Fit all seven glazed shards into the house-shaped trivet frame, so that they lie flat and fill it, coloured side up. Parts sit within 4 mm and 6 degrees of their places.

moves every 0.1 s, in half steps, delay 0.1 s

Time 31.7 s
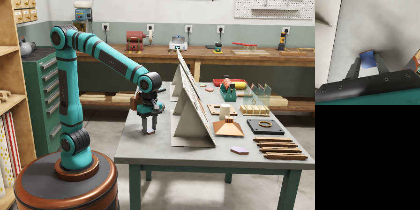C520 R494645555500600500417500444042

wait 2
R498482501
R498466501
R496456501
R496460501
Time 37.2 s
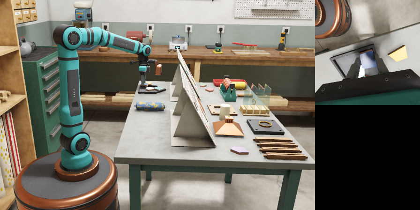C520 R480640726500600500511500599042

R497516499
hold
hold
R499498498
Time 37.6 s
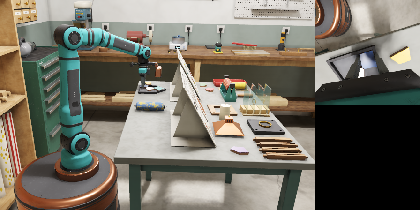C520 R480643726500600500511500599042

hold
hold
R499498498500500500515
R499498498500500500506
hold
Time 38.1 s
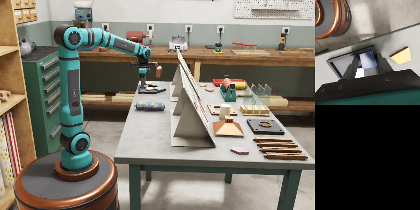C520 R480643726500600500510500599057

hold
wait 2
R497480497
R495460491
R486444464
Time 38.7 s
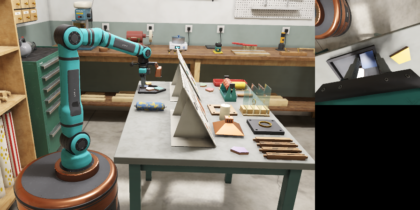C520 R480643726500600500511500599048

R479440435500500500520
R469438411
R465442400
R466448402
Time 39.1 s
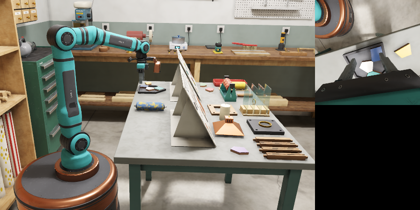C520 R476632716500600500511500599068

R469456411
R476468434
R483478455
R492488475
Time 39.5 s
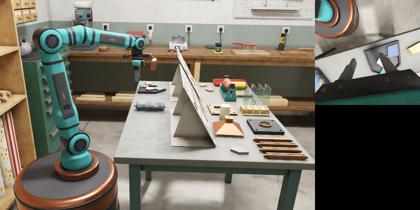C520 R471624699500600501511499599068

hold
hold
hold
hold
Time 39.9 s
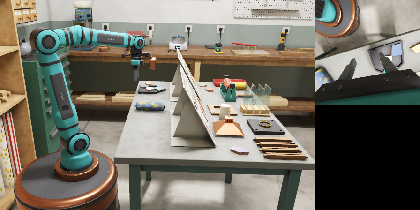C520 R470623696500600500510500599068

hold
B498495500
B494487501
B490478501
B486469501
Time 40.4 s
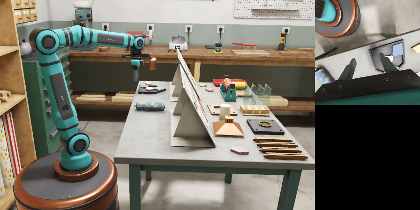C520 R470623694500600500510500599068

B483461502
B480454502
B477448502
B475443502
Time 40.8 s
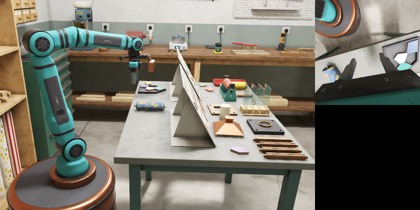C520 R468623677500600500510500600068

B473439503
B472437503
B472437503
B473438502
